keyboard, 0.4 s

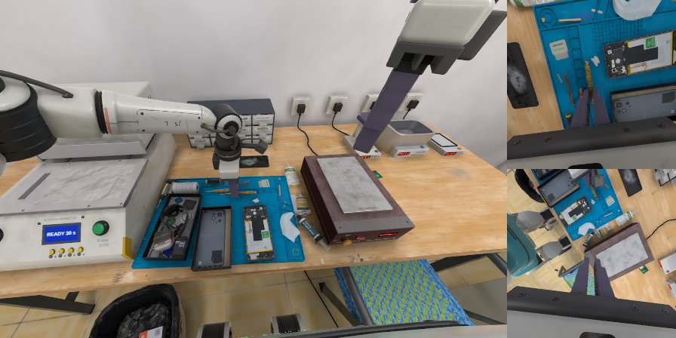R 185 167 228, 0 100 0, 56 0 83, 12. L -62 452 335, 0 100 0, 5 0 -100, 8. Base. Head -5 46. Camera 487, 0 72 70, 100 0 0

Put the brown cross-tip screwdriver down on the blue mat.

R> d40 f4 s12 e34 L> a1 f15 s1 x8
